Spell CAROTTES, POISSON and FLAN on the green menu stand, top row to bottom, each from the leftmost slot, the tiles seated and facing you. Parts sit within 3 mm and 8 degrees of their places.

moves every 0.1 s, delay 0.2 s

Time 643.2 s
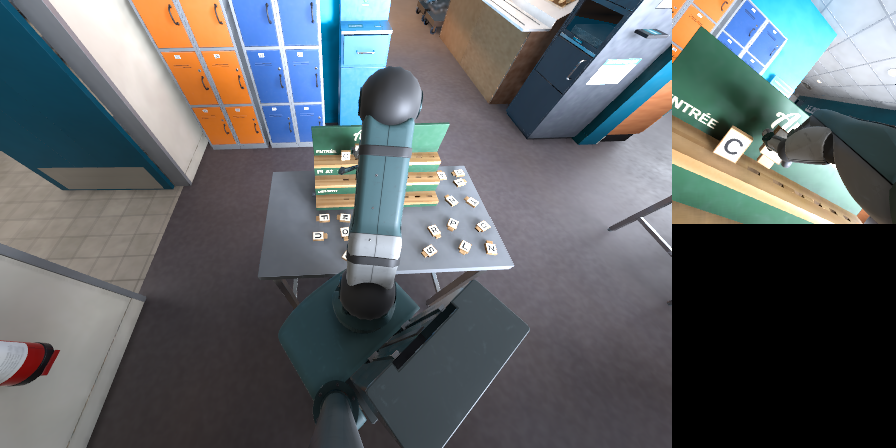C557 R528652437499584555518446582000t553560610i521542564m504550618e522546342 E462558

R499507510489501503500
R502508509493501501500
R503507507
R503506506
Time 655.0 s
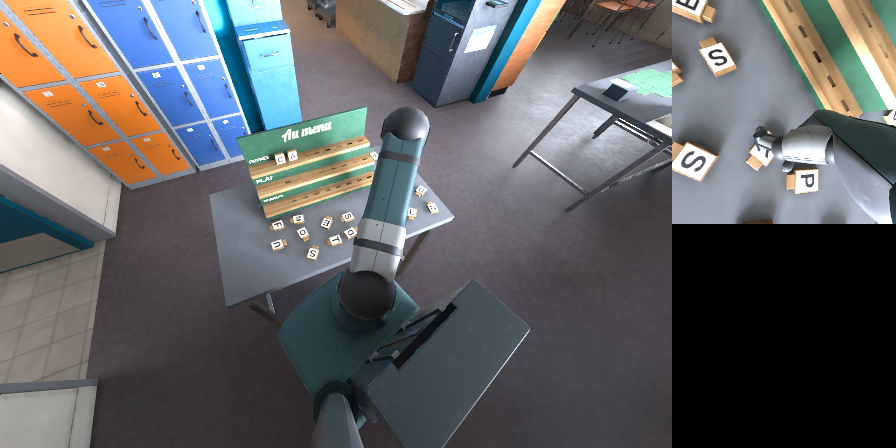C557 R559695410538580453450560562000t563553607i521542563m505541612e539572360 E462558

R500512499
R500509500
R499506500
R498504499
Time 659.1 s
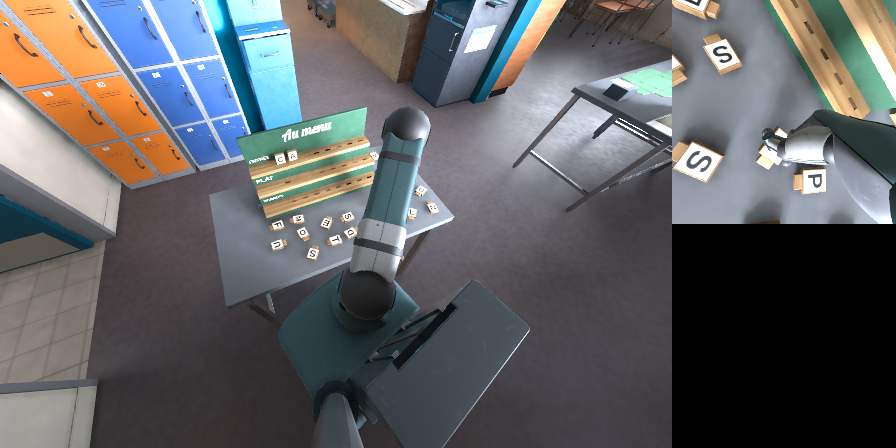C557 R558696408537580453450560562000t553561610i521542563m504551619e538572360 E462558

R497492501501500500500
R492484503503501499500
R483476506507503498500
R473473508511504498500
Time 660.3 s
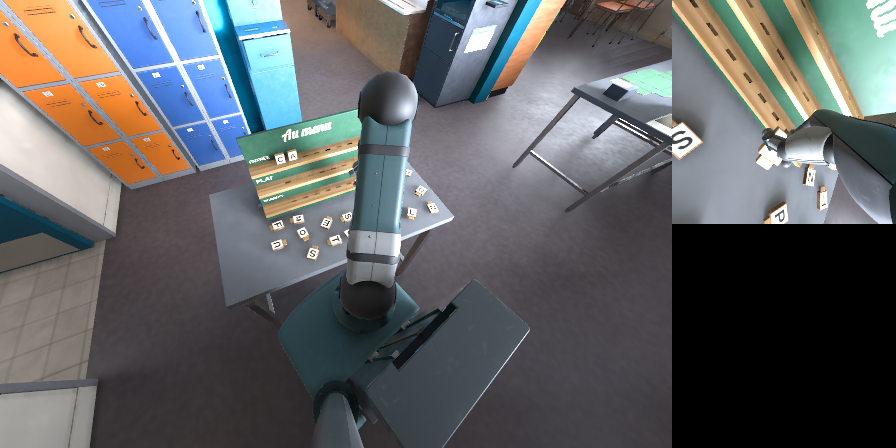C557 R527672420531594487464525590000t553561610i521542563m504551619e520547344 E462558

R453477513520505511500
R453477514520505513500
R453478514519504515500
R454479514519503516500
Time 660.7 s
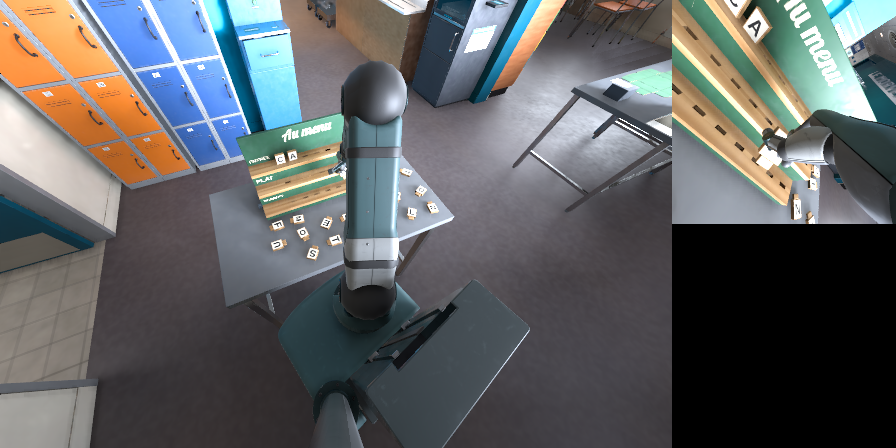C557 R508662427517598512471493595000t553561610i521542563m504551619e513543338 E462558

R455482514519502517500
R455484515518502518500
R457489516516501517500
R462494517514500515500
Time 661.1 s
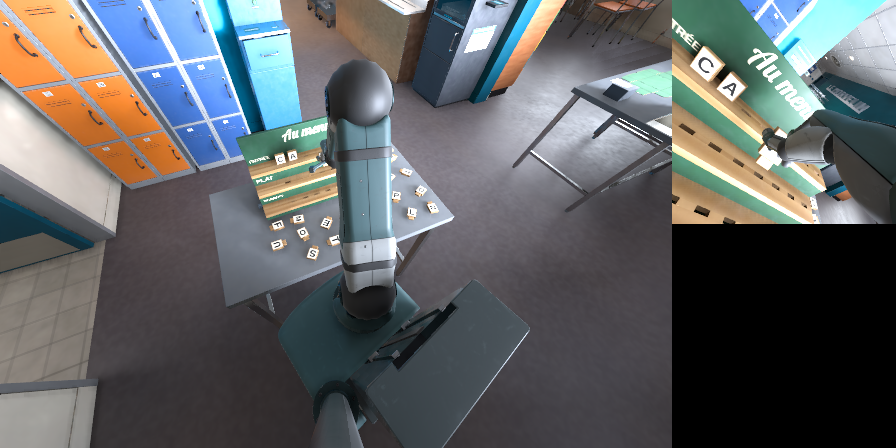C557 R489653434497592538481462590000t553561610i521542563m504551619e507544339 E462558

R471501517510499511500
R481506515506499507500
R491505509
hold
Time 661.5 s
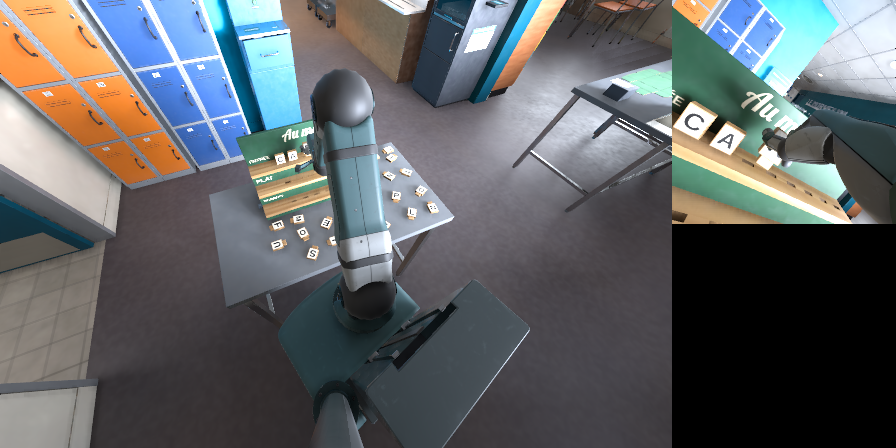C557 R474651441480582553490444582000t553561610i521542563m504551619e502550345 E462558

R499500499
hold
hold
hold
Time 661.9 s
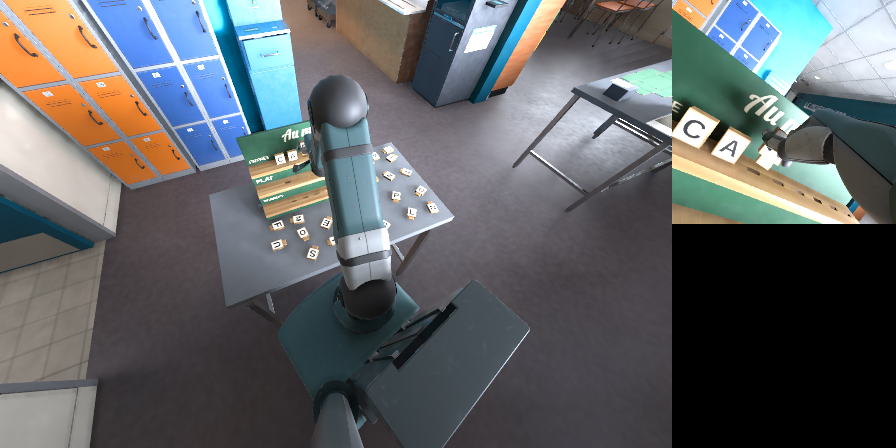C557 R473652443478581554490443582000t553561610i521542563m504551619e502551346 E462558

R499501503495500499500
R498502507489500497500
R496504509486500497500
R495506509486500498500
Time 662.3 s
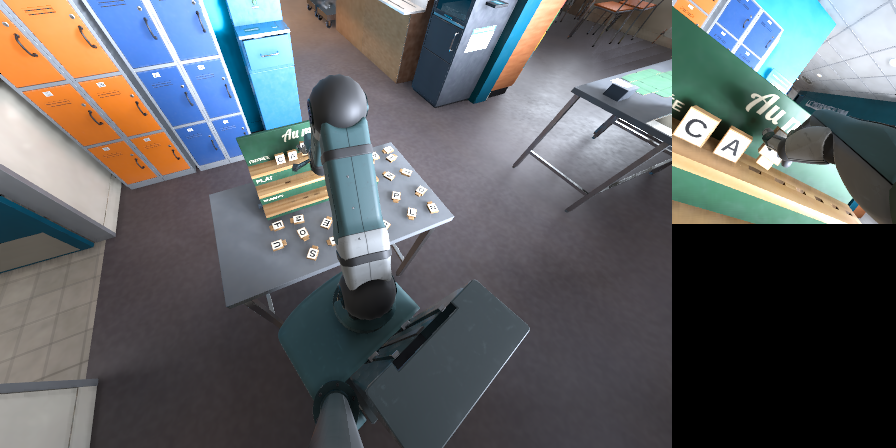C557 R472652444480585548489449586000t553561610i521542563m504550619e502550346 E462558

R496508509489501499500
R498508509493501499500
R500507508
R501505507
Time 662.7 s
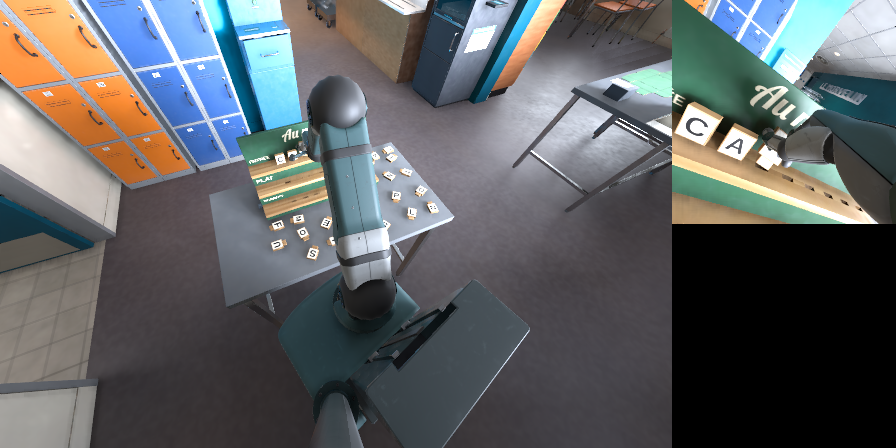C557 R471656447482592534489464593000t553561610i521542563m504551619e501552347 E462558

R501504506
R501504504
R501503503
R501503503
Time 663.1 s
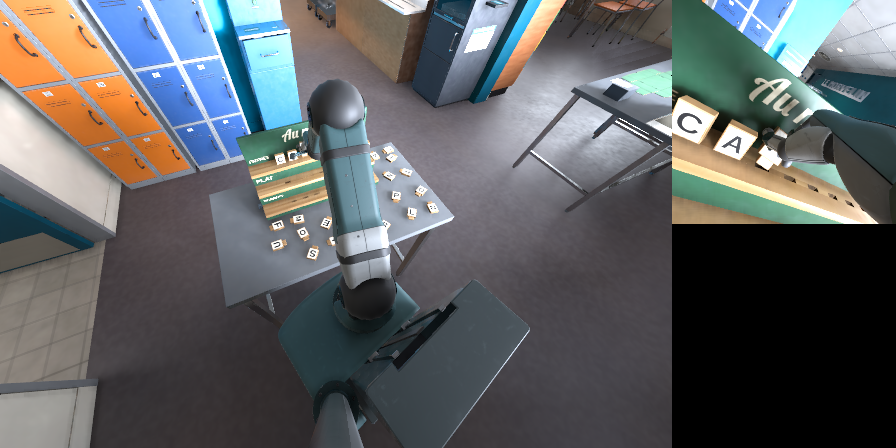C557 R471658450483593534489464593000t553561610i521542563m504551619e501554349 E462558

R501502503
R501502502
R501502500503500501500
R502502498508500501500
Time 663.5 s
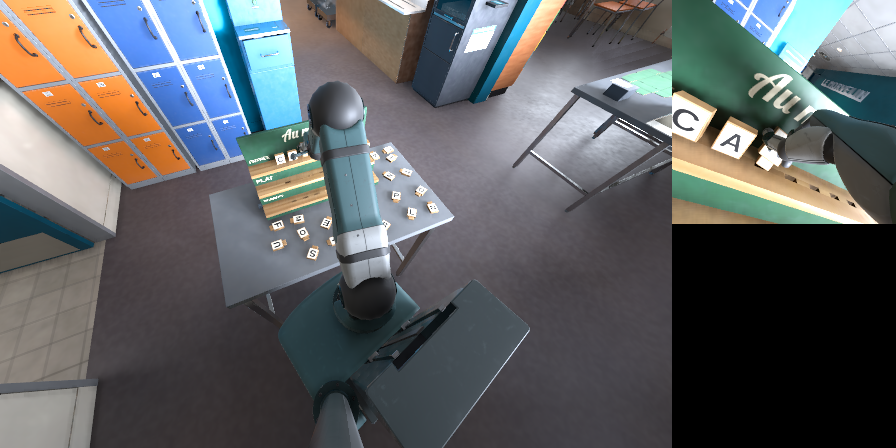C557 R471659451483593534489464593000t553561610i521542563m504550619e501555350 E462558

R502503497512499501500
R501503496513499501500
R501503497509499500500
hold
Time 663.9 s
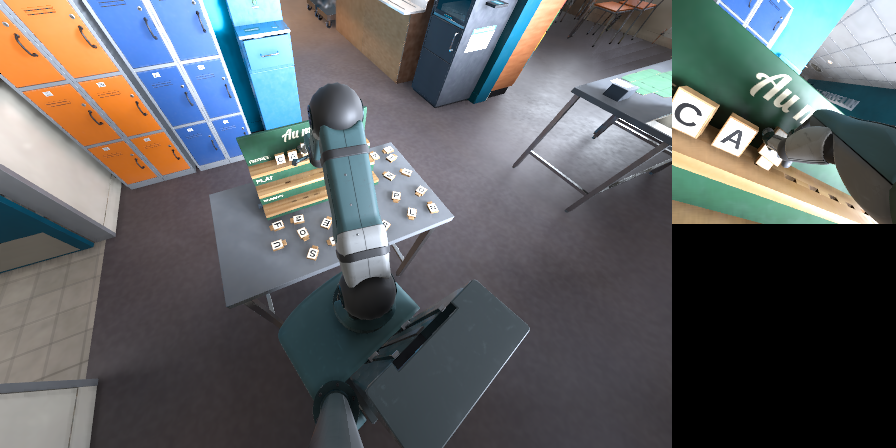C557 R472659450481586546489451587000t553561610i521542563m504550619e501557351 E462558

R500501500501500500500
hold
hold
hold
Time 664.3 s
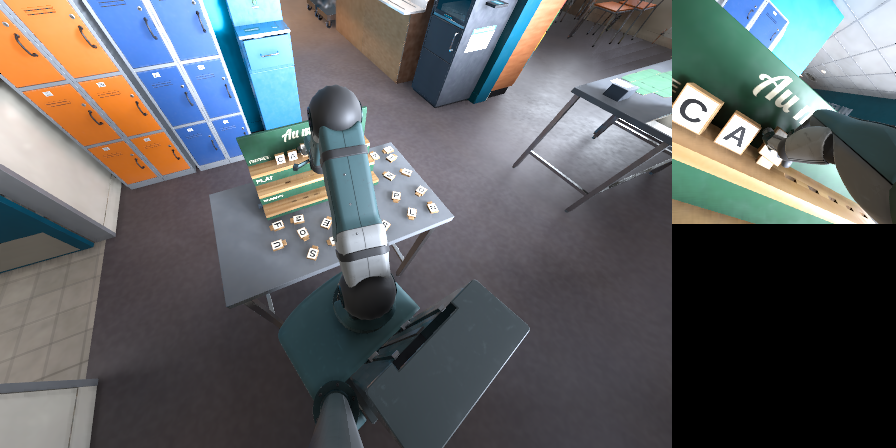C557 R472660450481585549489448585000t553561609i521542563m504550619e501558352 E462558

hold
R501502499506499499500
R500504497511498499500
R500506495512498498500
R500506496511499498500
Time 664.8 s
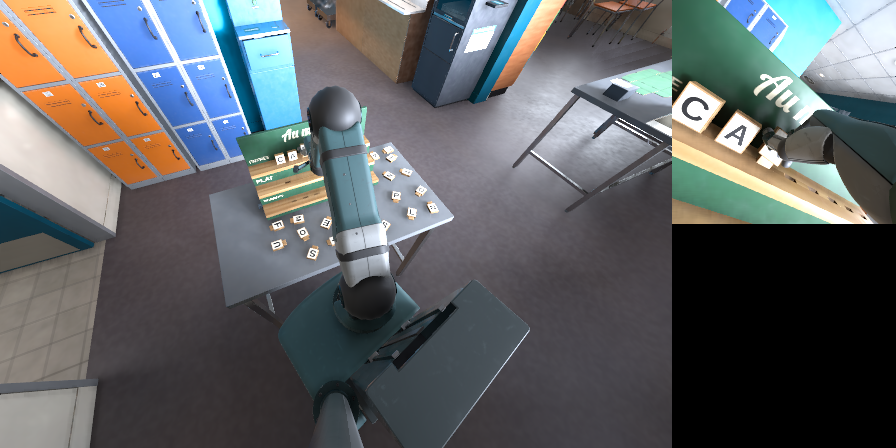C557 R472660449481581555487442580000t553561609i521542563m504550619e500559353 E462558

R501505497508499498500
R500504498505499499500
hold
R500501500
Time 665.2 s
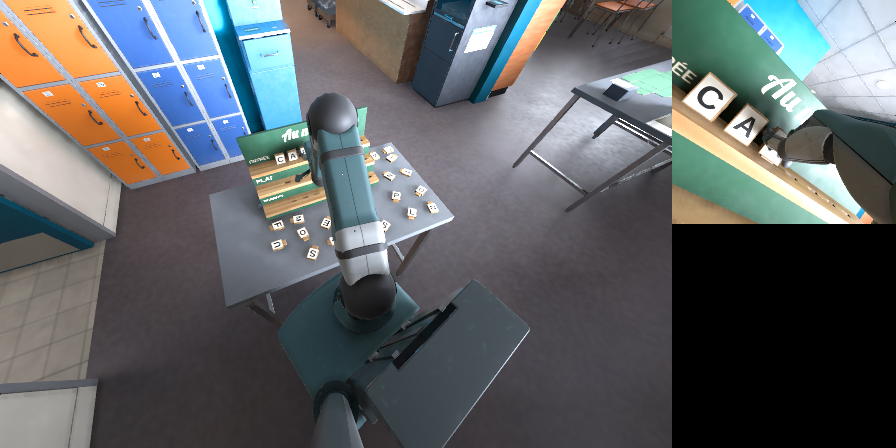C557 R472662448482575564484433573000t553561610i521542563m504550619e499563356 E462558

hold
hold
Rt506490504m501499501
Rt503490505m501498500
Rt503489505m500497500
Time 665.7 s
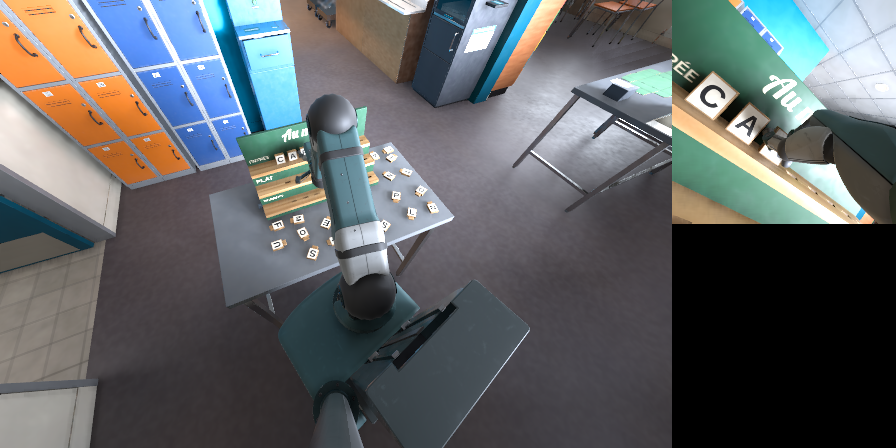C557 R472662448482574565484433573000t556557612i521542563m505550620e499563356 E462558

Rt502489504m500498500
Rt503489503m500499501
R500500500t504489503m499502502
Rt505489501m499504503
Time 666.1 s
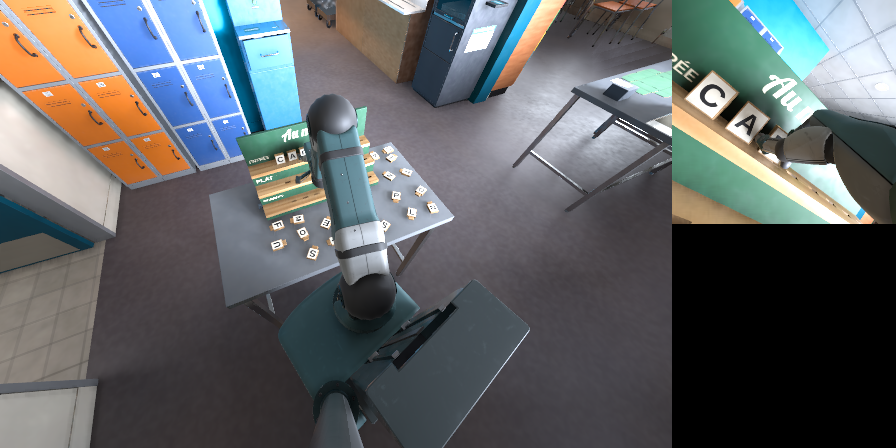C557 R472662448482574564485433573000t557546617i521542563m505548620e499564356 E462558

Rt506491500
Rt505495499m500502501
Rt504496499
Rt502496500
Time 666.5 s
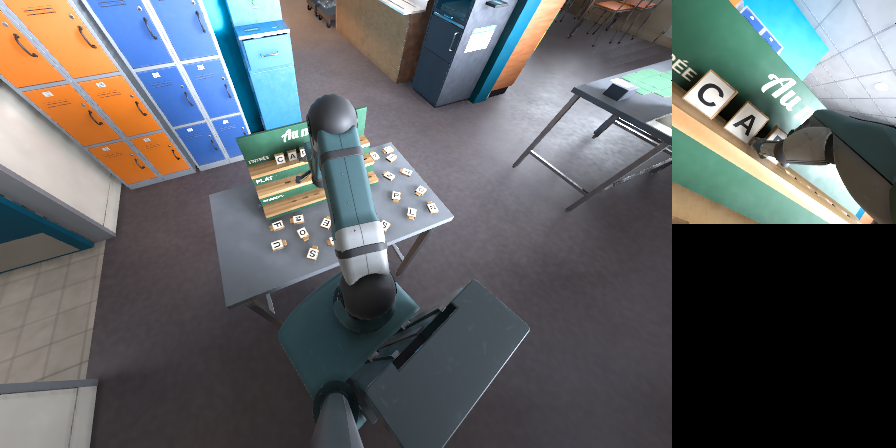C557 R472662448482574565485433573000t558541618i521542563m504552623e499564356 E462558

Rt501496500
R499500497t504492499
R499499487498499499500t505492499
R496498476494498498500t505493498
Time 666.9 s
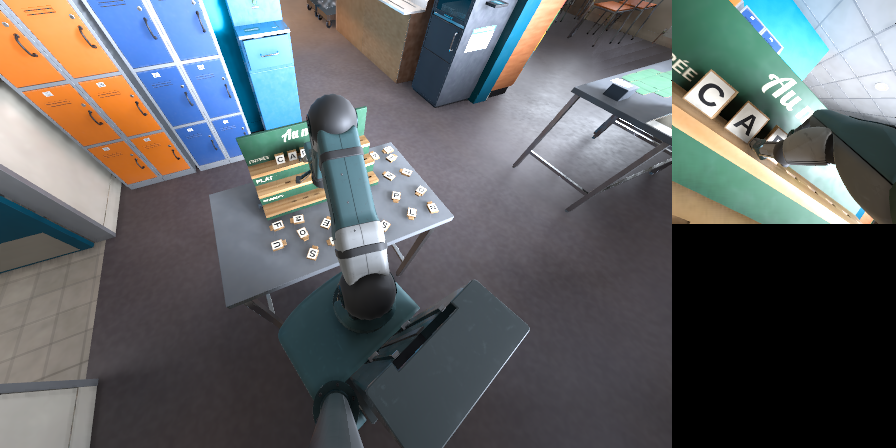C557 R472662448482574564485433573000t557540618i521542563m504552623e499563356 E462558

R487500466489496495500t503496498
R478502463484494493500t499498500m500500499
R470505462480492492500t502500499m501500500
R466506463479491491500t504501498m500500501
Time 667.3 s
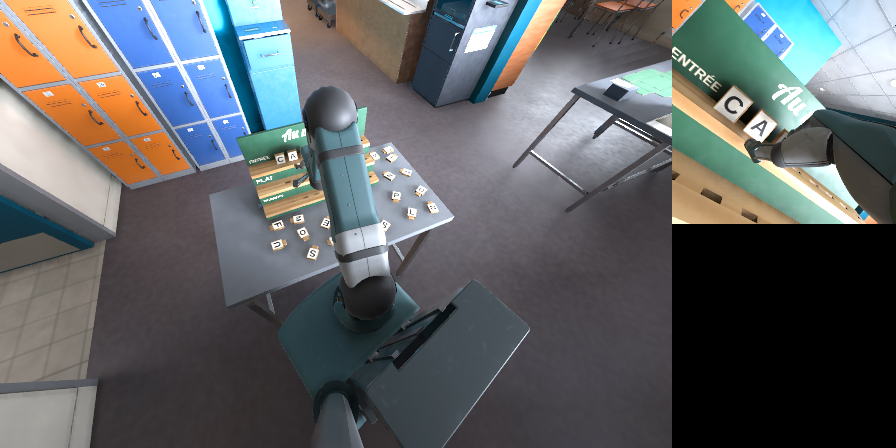C557 R467663435483584552477445580000t562534615i521542563m504552622e498555349 E462558

R463507464479490491500
R461508465480490490500
R459509465480489490500t501500499
R458510464481489489500
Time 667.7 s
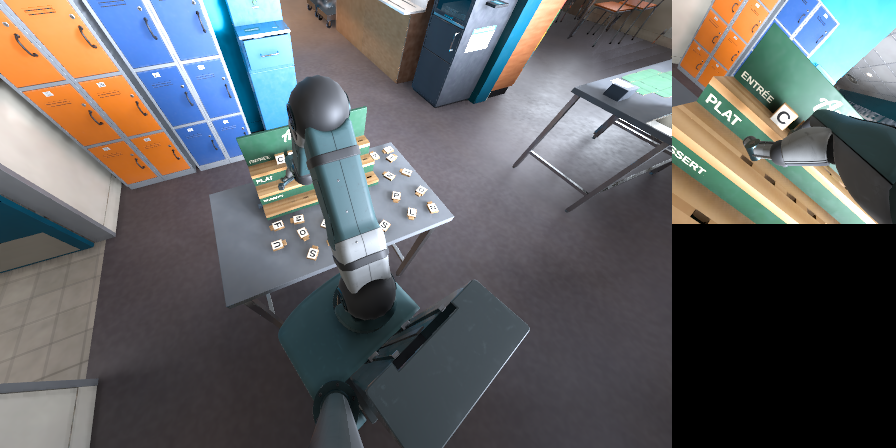C557 R453666420490597524460474588000t566534614i521542563m504552623e493549340 E462558

R458510464481489489500
R458511464482489489500
R458512463483488488500
R459512462484488488500
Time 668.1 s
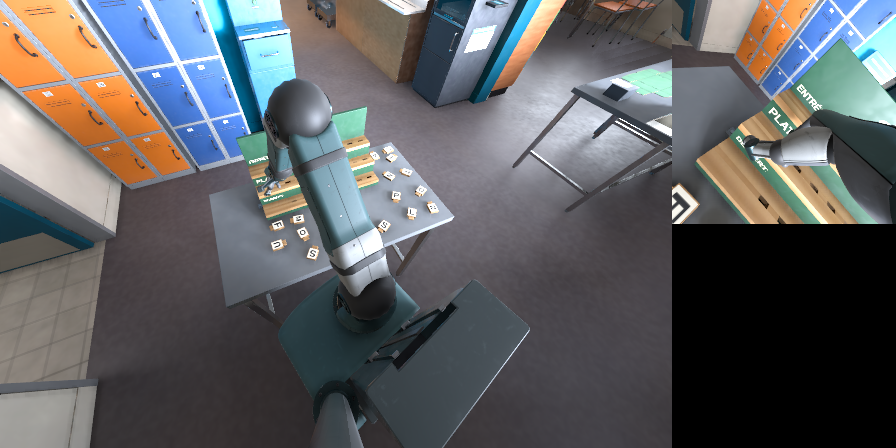C557 R437671404504600497444505583000t566534613i521542563m504552623e485549337 E462558

R460512462485488488500
R460513461485488488500
R461514461486489487500
R462514461487489487500
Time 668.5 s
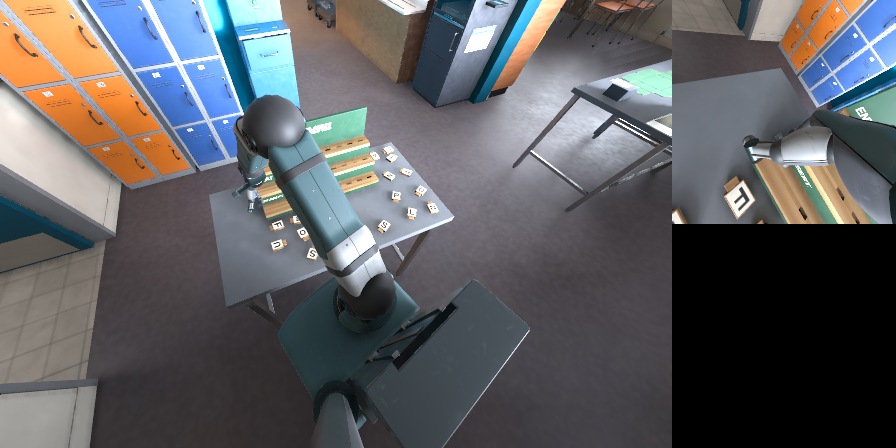C557 R422676388524594478434533568000t566534613i521542563m504552623e473555335 E462558

R466514464489489488500
R470514467491490489500
R478514474493493492500
R485513482495495494500
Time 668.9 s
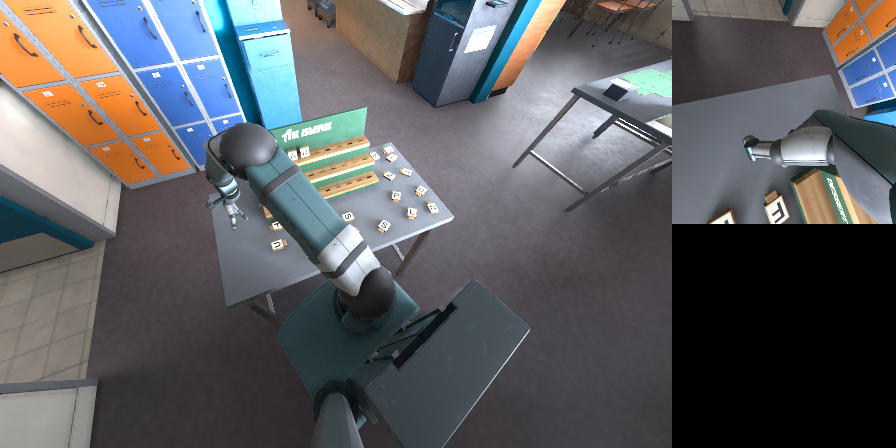C557 R408682373544584468433555550000t566534613i521542563m504552623e460567334 E462558

R493508492
hold
hold
hold
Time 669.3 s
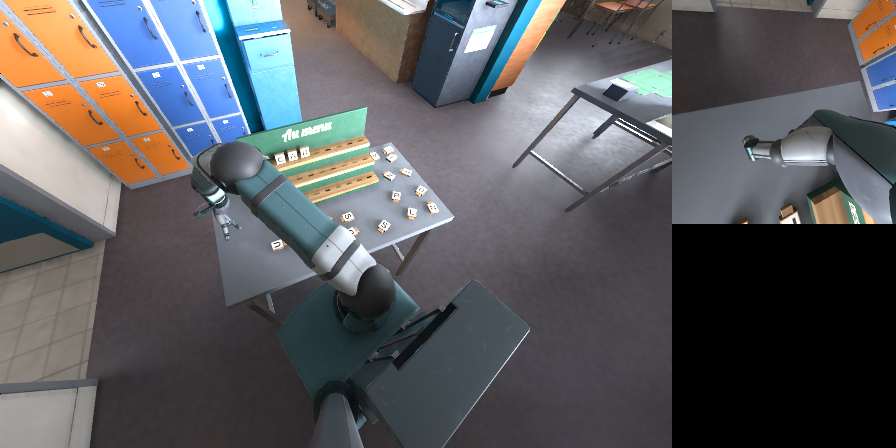C557 R404685368550580466434560544000t566534613i521542563m504552623e456572333 E462558

R500500500
hold
B498500496
B493500485
B484500471
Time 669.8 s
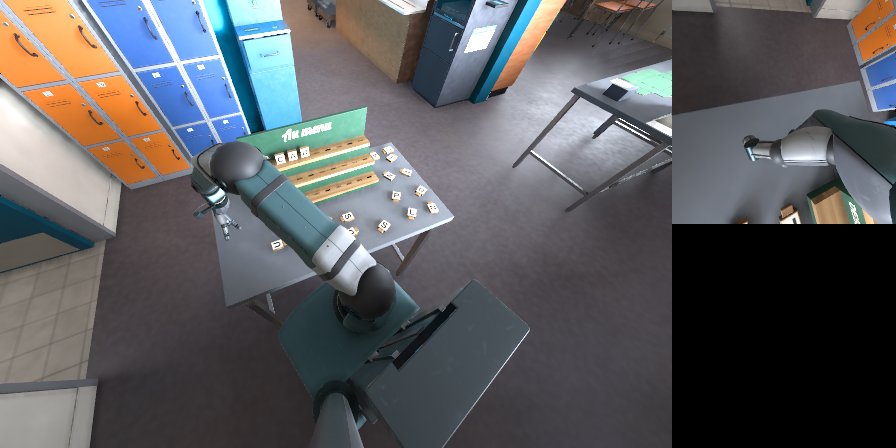C557 R404685368550580467434560544000t566534613i521542563m504552623e456572333 E462558

R502499501 B476501458
B469501450
B465501442
R500500500 B462502435
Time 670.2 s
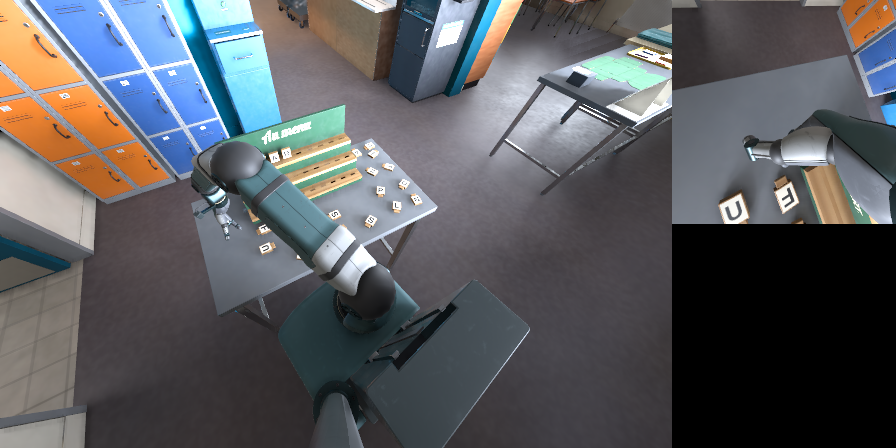C557 R405685368550580466434560544000t566534613i521542563m504552623e456572333 E462558

B461502430
R501500501 B462502432
B465501438
B470501445
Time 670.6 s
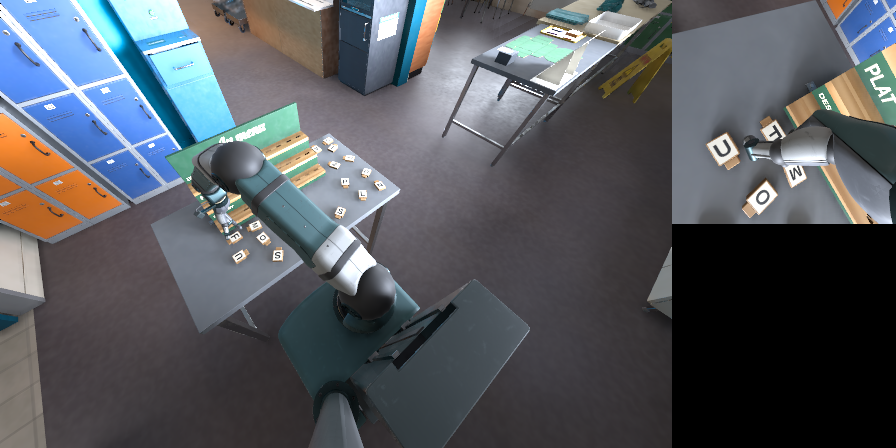C557 R404685368550580466434560544000t566534613i521542563m504552623e456572333 E462558

B477500457
R499500500 B484500471
B493500486
R498501498
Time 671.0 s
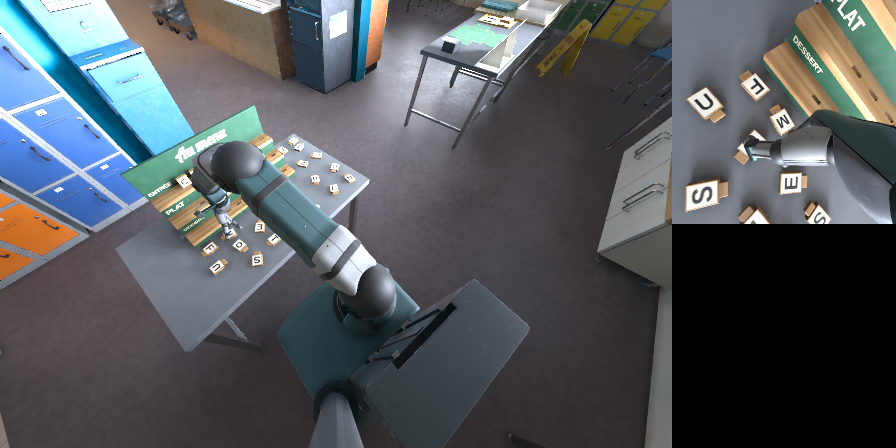C557 R404685368550580466434560545000t566534613i521542563m504552623e456572333 E462558

hold
hold
R501499500
hold
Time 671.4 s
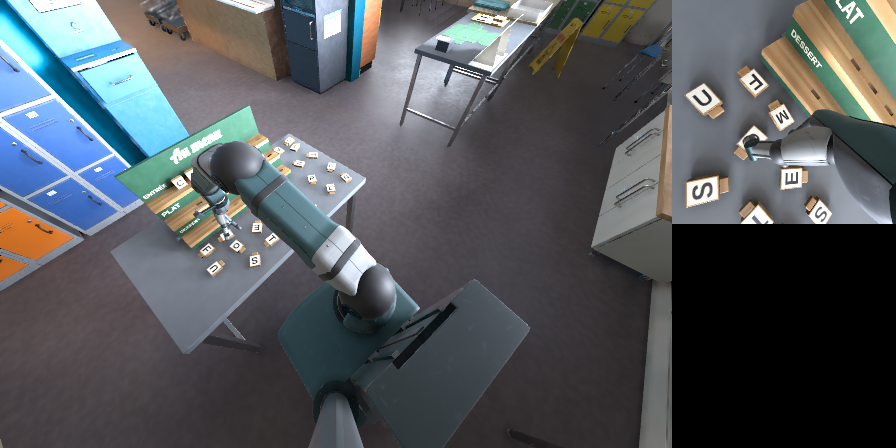C557 R404685368550580466434560544000t566534613i521542563m504552623e456572333 E462558

hold
hold
hold
hold
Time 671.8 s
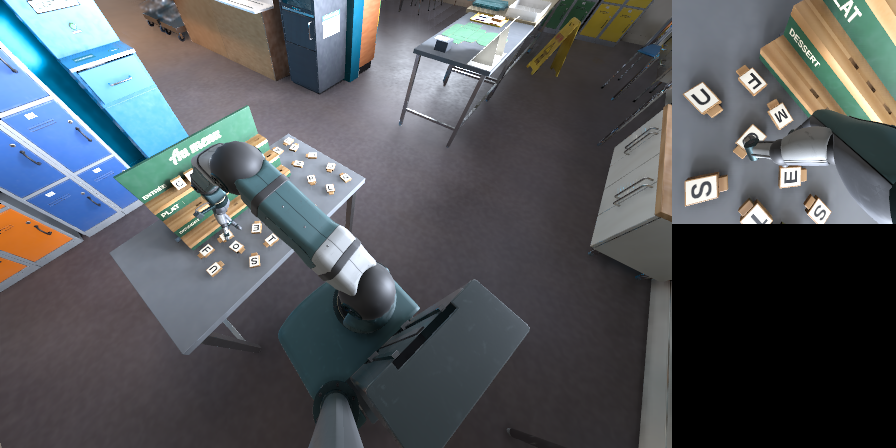C557 R404685368550580467434560544000t566534613i521542563m504552623e456572333 E462558

R493505503
R486511506500499500500
R484513507
R486511506
R492506504
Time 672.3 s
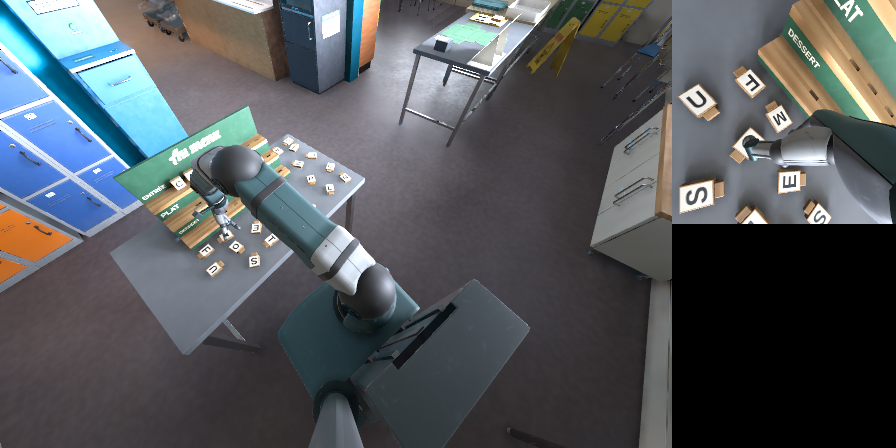C557 R401688369550580467433560544000t566534613i521542563m504552623e453578334 E462558

hold
R500500500
hold
hold
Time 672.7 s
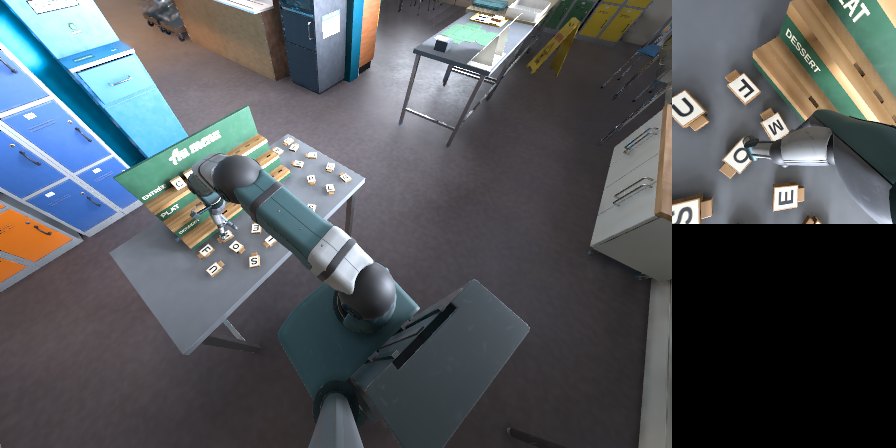C557 R398690371550580467433560544000t566534613i521542563m504552623e452582335 E462558

Rt509493496m501492494
Rt509492496
Rt506497497m500494495
Rt496518499m500497496
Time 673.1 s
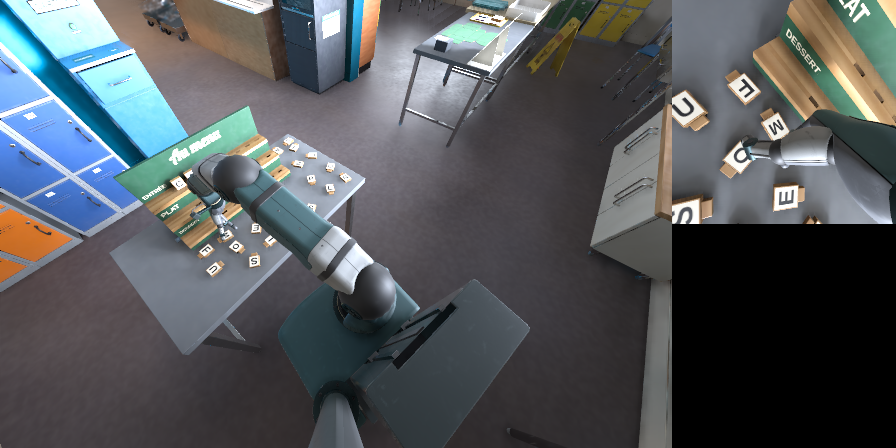C557 R398690371550580467433560544000t573529610i521542563m505546619e452581335 E462558

Rm500497496
Rt495514500m500498496
hold
Rt499502500
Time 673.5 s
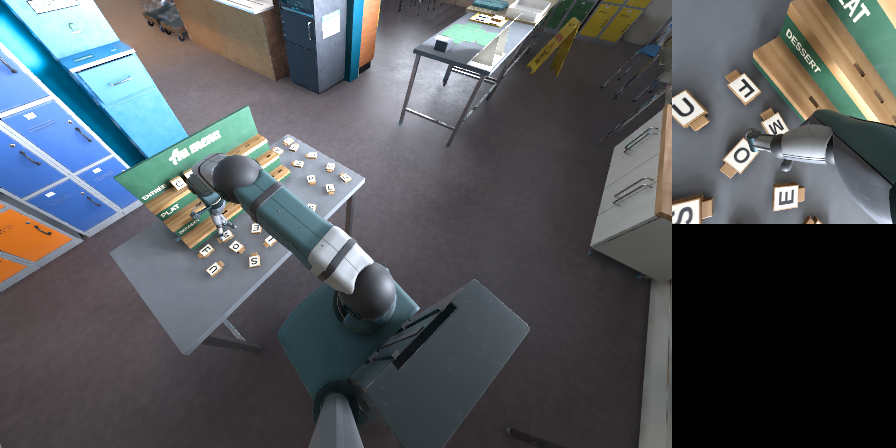C557 R398690371550580467433560544000t569545609i521542563m505542613e452581335 E462558

Rt499502500
hold
Rt499502500
hold
E502500
Rt500501499 E517500
E545500
Rt500501499 E581500
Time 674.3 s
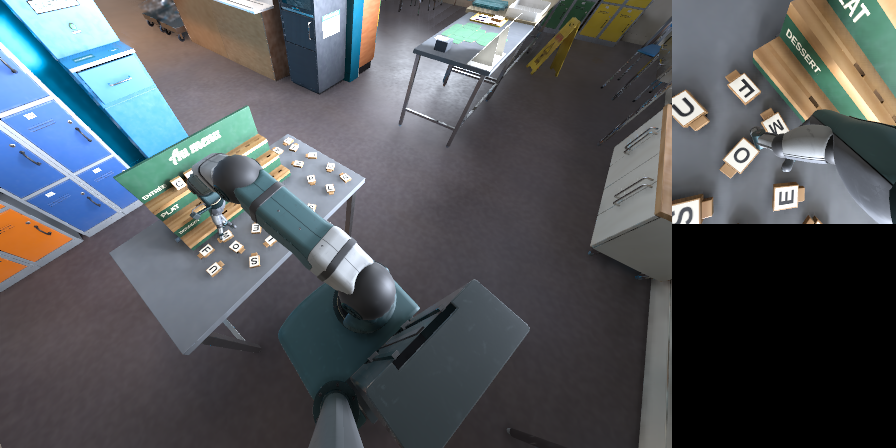C557 R398690371550580467433560544000t567549609i521542563m505542612e453581335 E462558

Rt499502499 E612500
E633500
Rt499502499 E639500
E630500
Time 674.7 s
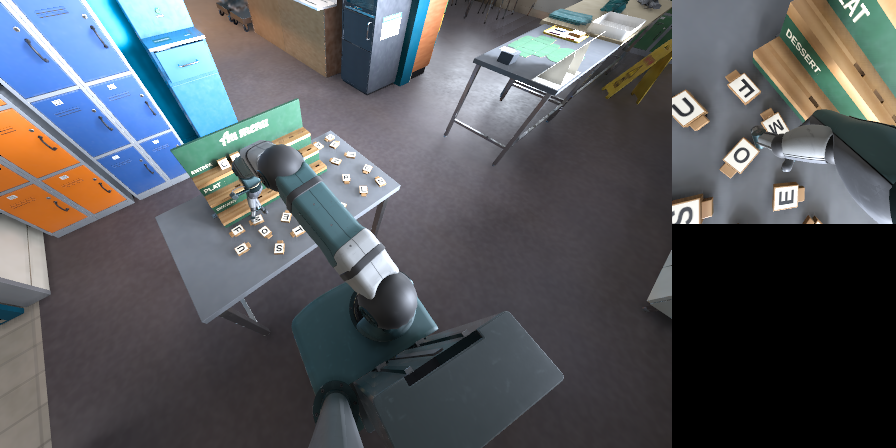C557 R448690397537580452452560563000t567551608i521542563m505542612e487581345 E481558

Rt499502499 E606500
E570500
Rt499502499
hold
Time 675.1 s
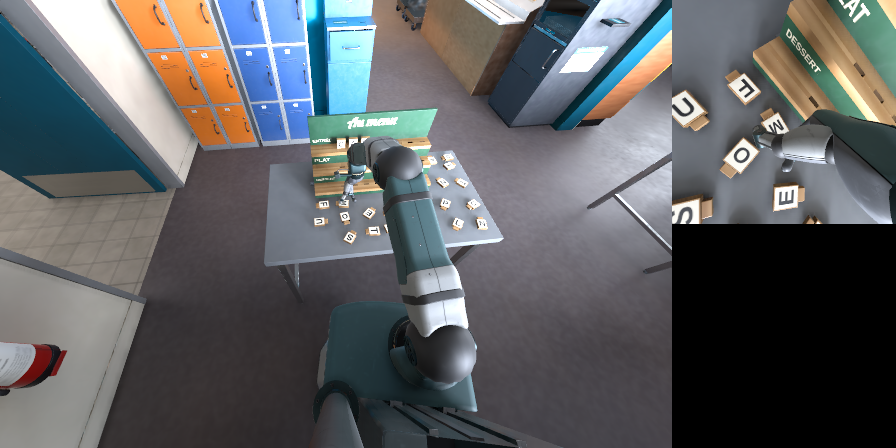C557 R535690402508580440490560579000t566553607i521542563m505542612e543581337 E511558

hold
Rt499501499
hold
Rt499501499
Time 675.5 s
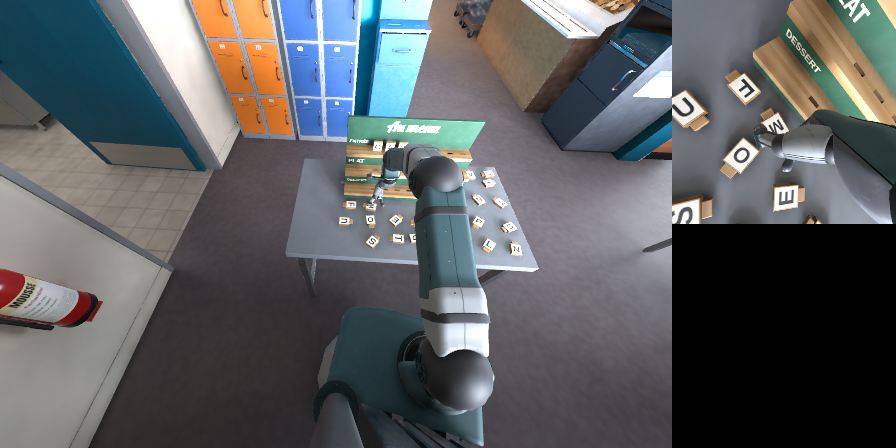C557 R549690398502580440497560580000t564555605i521542563m505542612e552581333 E516558

Rt500499500
R498501495
R495502489
R492503483
R490505479
R491510480
